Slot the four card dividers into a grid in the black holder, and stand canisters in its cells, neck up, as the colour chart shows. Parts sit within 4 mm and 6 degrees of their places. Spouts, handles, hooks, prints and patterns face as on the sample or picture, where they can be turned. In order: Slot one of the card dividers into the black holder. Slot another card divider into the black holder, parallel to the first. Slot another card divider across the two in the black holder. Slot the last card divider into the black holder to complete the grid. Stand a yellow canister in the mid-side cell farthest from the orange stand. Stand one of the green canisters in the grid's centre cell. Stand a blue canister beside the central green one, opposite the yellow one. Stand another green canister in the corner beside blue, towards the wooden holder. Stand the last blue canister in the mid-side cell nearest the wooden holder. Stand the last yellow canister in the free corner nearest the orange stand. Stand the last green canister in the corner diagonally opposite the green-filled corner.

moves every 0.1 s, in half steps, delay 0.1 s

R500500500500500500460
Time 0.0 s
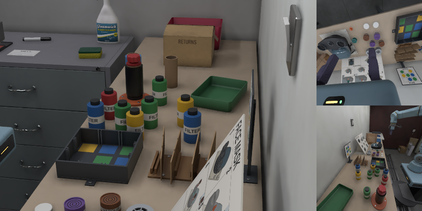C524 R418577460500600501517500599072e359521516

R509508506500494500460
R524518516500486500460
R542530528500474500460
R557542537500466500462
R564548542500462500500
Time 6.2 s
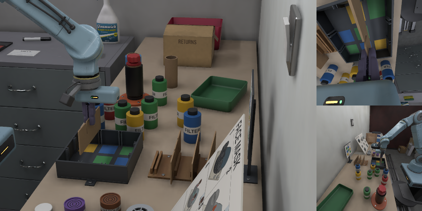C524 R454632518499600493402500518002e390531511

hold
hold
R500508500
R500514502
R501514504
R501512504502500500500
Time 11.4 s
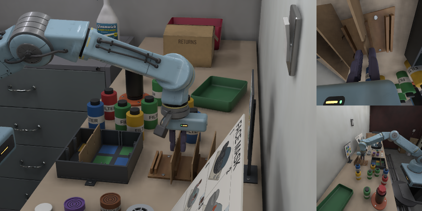C524 R509646508500600500402500517014e430572505

hold
hold
hold
hold
R500490500
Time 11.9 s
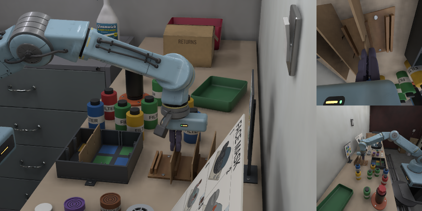C524 R509646508500600500402500517002e430572505

R500470500
R494446501
R488424502498500500500
R466430505
R437460511496500501500
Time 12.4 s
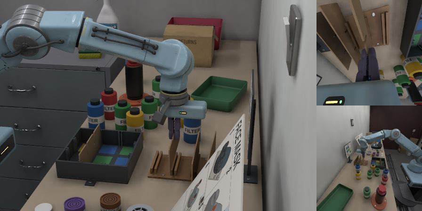C524 R508635508500600499402500518002e428567507

R411484516
R398496521496500503500
R396500519496500503500e428430496
R392500520496500501500
R404502518
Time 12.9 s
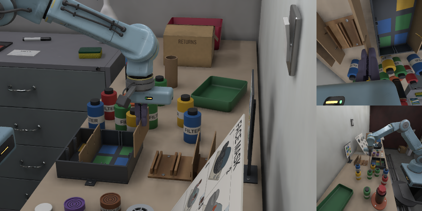C524 R485630512499600496402500518002e410547506

R429510514498500502500
R457512509498500502500
R480508504
hold
hold
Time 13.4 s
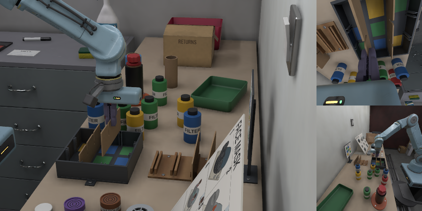C524 R468632515499600494402500518002e400538508

hold
R500508500
R500516500
R500516502
R501512506
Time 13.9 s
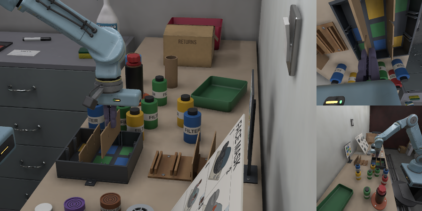C524 R468633515498600494402499518002e401538508

R501510504502500500500
R500514500504500499500
R499526496508500498500
R499536494508500498500
R499540496506500499500
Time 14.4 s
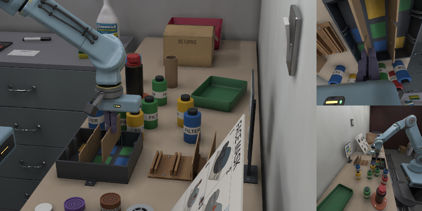C524 R468639515499600498402500518002e403541505

R500534500
R500526500
R500518500
R500510500
hold
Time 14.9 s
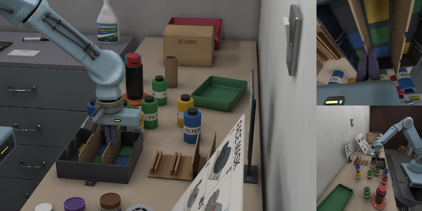C524 R468646515500600500402500518002e406544503

hold
R500502500500500500510
R500502500500500500508
hold
hold
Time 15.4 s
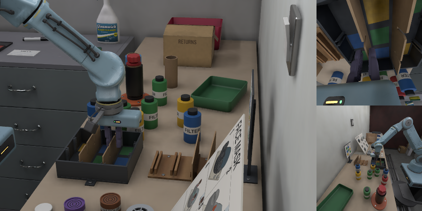C524 R468646515500600500402500518014e406544503

R500490500
R498472500
R498458500
R500450500
R520460496
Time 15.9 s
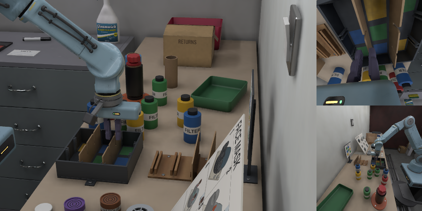C524 R468638515500600500402500518014e402540505

R551476490
R579492486
R594498483
R602500481
R606502480
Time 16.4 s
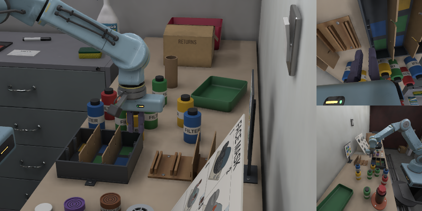C524 R489635512499600500402499518014e414551504

R598502482
R589502484
R583502485
R565502489
R549502492
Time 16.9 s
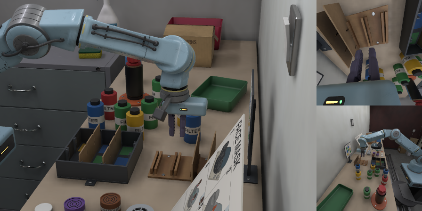C524 R510635508499600500402499518014e429568507

R525500495
hold
hold
hold
R516506497
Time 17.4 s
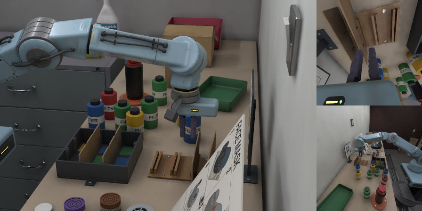C524 R515636507499600500402500518014e434576509

R528516496
R530534496
R520542496
R514542497
R508534498
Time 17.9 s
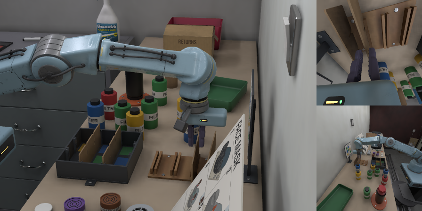C524 R521643506499600500402499518014e439587511

R504518499
hold
R500500500
hold
R500500500502500500486
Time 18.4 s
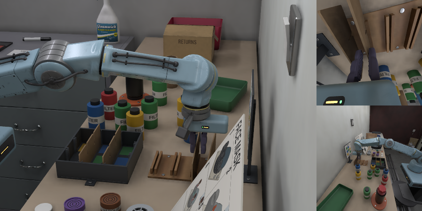C524 R521646506500600500402500518014e440590512

hold
hold
hold
hold
hold
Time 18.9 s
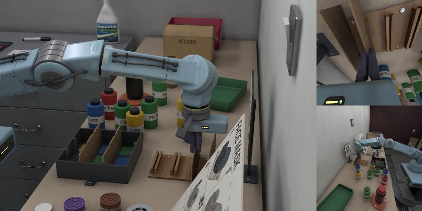C524 R521646506500600500402500518002e440590511

R500498500
R500482500
R500460500
R498444500498504500500
R496440501498510500500
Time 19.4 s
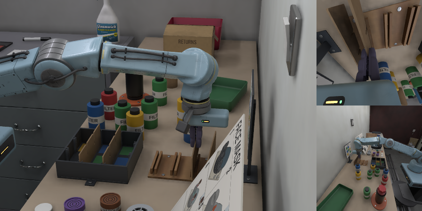C524 R521641506500600500402500518002e440589512

R488442502500522500500
R480446502500532500500
R467464501500536502500
R458482502498534502500
R449490502498536502500e452424475
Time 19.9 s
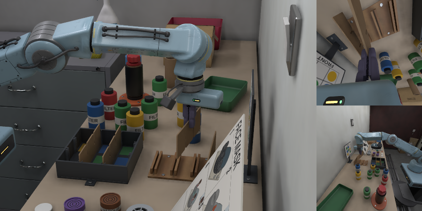C524 R515628506499600499410499544002e434574512

R444494505500538502500e452430477
R445500503500538502500
R445500503498538502500
R445500503498538502500
R445500503500538502500
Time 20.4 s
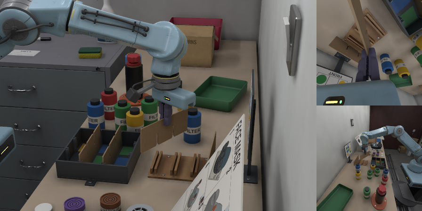C524 R500627507497600499432499573002e422558508

R444498503500538502500
R446500505500536502500
R444500505498538502500
R443500501498538502500
R445500501498538502500
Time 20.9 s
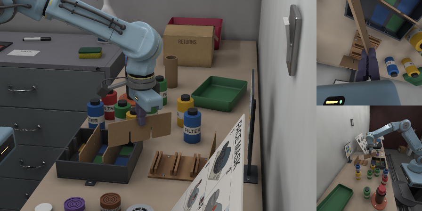C524 R485627508496600500461498592002e411546510

R445500503500538502500
R446500505500538502500
R446500505498538502500
R444500503498538502500
R444498503500536502500
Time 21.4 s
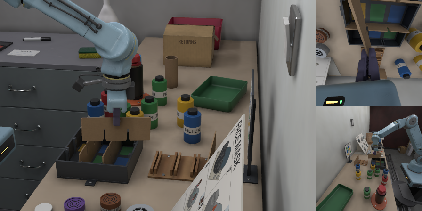C524 R470627509494600501497499600002e401537513

R449500502500534502500
R460500502498528502500
R474500503498518500500
hold
hold
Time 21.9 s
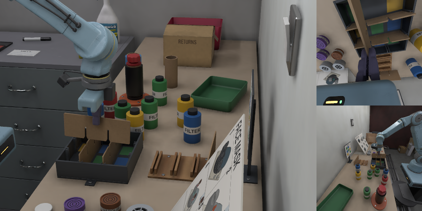C524 R461627510494600501518500598002e395533515

hold
R502512498
R502526498
R502534498
R500532500
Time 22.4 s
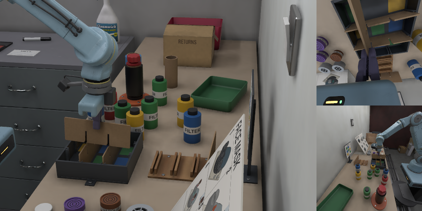C524 R461632509494600501518500598002e397534515

R500524500500498500500
R500520500
R502518500500500500500
R500520500499500496500
R496530501499500494500
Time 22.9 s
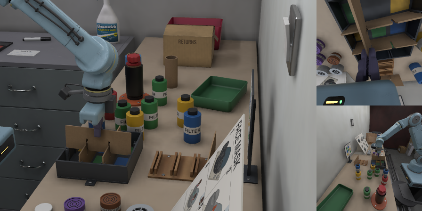C524 R461635509495600501517500599002e398535514

R496542501499500494500
R498548500499500496500
R498544500
R498536500
R498528500
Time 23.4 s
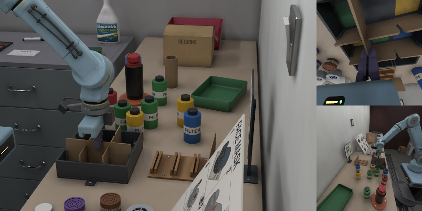C524 R460645509499600500517500598002e401537513

R500518500
R500510500
hold
hold
R500510500500500502511
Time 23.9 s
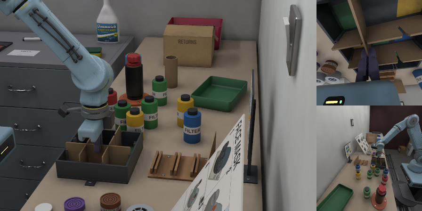C524 R460646509499600500517500599002e402538513

hold
hold
hold
R500490500
R500470500
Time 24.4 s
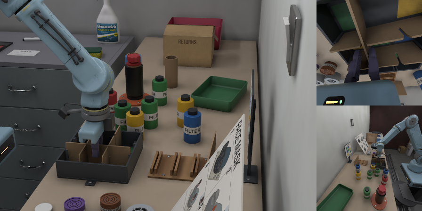C524 R460647509498600500517500599017e403539513

R502452502
R503446504500498500500
R515454503500488498500
R535470499497476496500
R551490498496468499500
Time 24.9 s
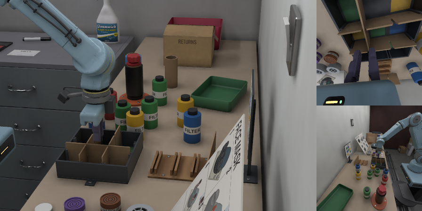C524 R463636510499600500511500599017e398535515

R557496499496462499500
R555498499497462496500
R555498497497462495500e529524482
R556500497495462497500
R555500497495464497500
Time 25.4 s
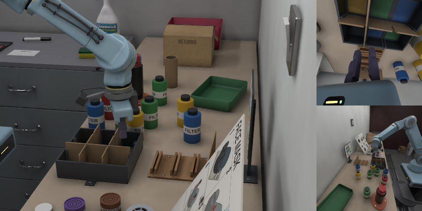C524 R478635509503600497477504597017e405541512

R557500499495464495500
R555500497495464497500
R556500497495462497500
R555500497497462496500
R556500497497462496500
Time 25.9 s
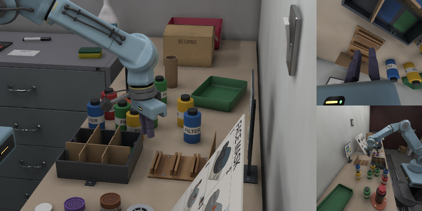C524 R493635509507600494445509583017e414549510

R556502497495464497500
R555500499495464495500
R555498499495464495500
R556500497497462496500
R556502497497462496500
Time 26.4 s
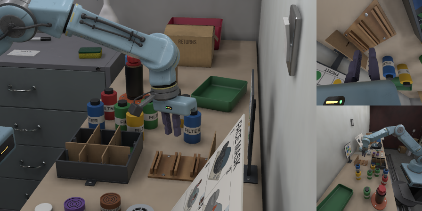C524 R509635508512599494418513556017e424561508

R554500495495464497500
R556500497495462495500
R553502497495466497500
R544500497497470496500
R531500500497480496500
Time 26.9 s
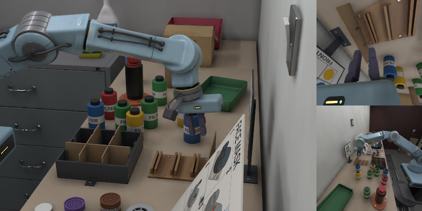C524 R522635507516599495406517529017e432572509

R514500499500490498500
hold
hold
hold
R512508498
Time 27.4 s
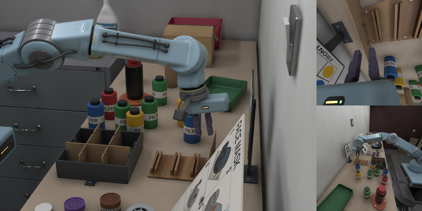C524 R525635507518598496404518522017e435577510

R522518496500502500500
R524534495
R518540496
R516540497
R512530498
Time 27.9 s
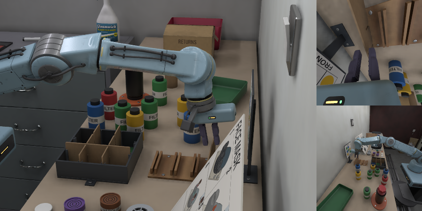C524 R530642506518598496404518523017e439586512

R505518497
hold
hold
hold
R500500500500500500483
hold
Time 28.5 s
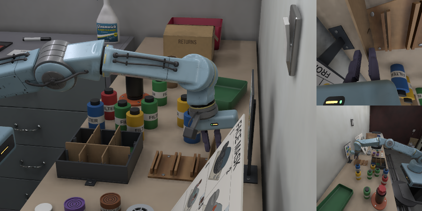C524 R531645506518598496404518522017e440590512

hold
hold
R502500500
hold
R508498498
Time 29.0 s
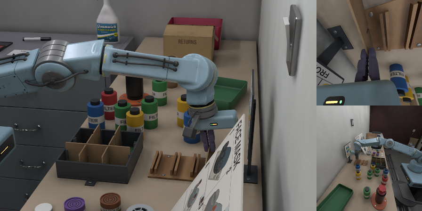C524 R530645506516599496404517522002e440590512

R516496497
R518486496
R514468497
R504450499499510494500
R494442501499522496500
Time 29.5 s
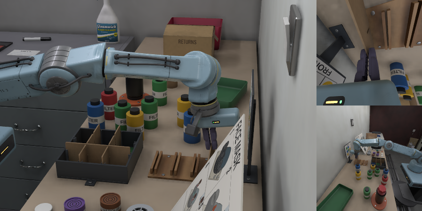C524 R531643506516599497404516521003e442594514

R476442505502532500500
R458452513505536503500
R446462515505538505500
R440472516503538505500
R438480517503538505500e453424489
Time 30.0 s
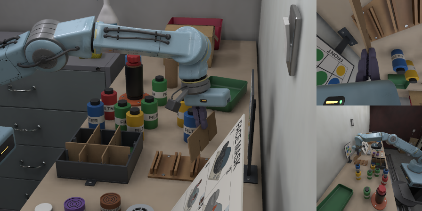C524 R524629508514599494413515548002e435576513

R436486517505538505500
R436492517505538505500
R434496517503540505500
R434496517503538505500
R435498519505538505500
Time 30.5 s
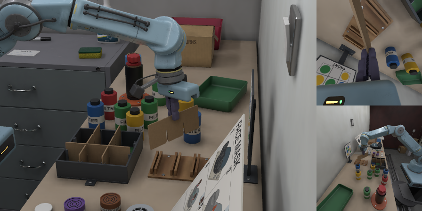C524 R505626513507600493438510578002e420554513

R437498519505538503500
R436500517503538505500
R434500517503538505500
R434500517503538505500
R434500517505538505500
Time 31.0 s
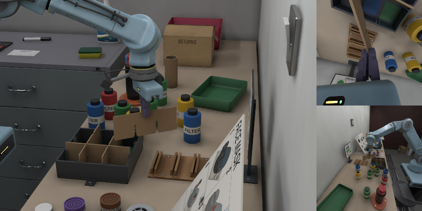C524 R489626517502600495466505594002e412545515

R434500517505538505500
R436500517503538505500
R437500519503538505500
R442500516503534504500
R449500512503528504500
